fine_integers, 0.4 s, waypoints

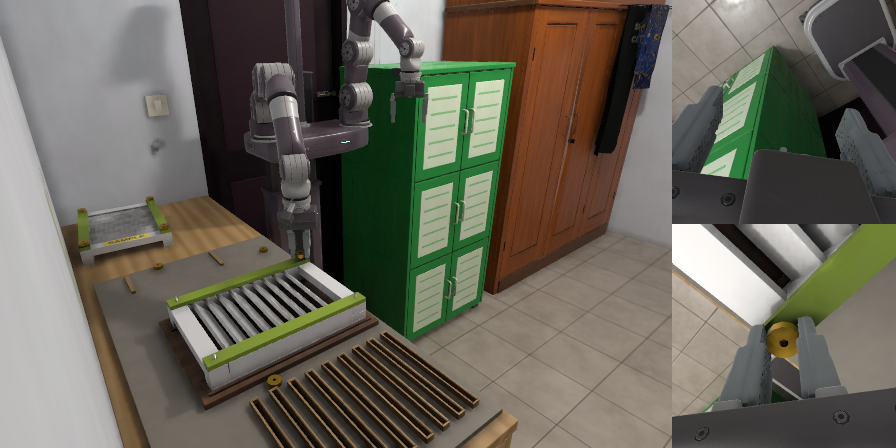R 527 -363 102, 1 0 -100, -59 -81 -1, 24. L 327 210 354, 0 0 -100, -71 -70 0, 94. Base. Camera 1368 -841 592, -75 53 -39, 58 81 -2
52730,-36318,10172,-29853,9699,-129,2422,32683,20987,35377,28969,-12082,2,9400,0,0,0

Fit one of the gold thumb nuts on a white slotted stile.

52746,-36309,10026,-22910,21439,21,0,32748,20940,35377,28965,-12080,-38,9400,-82,19,1
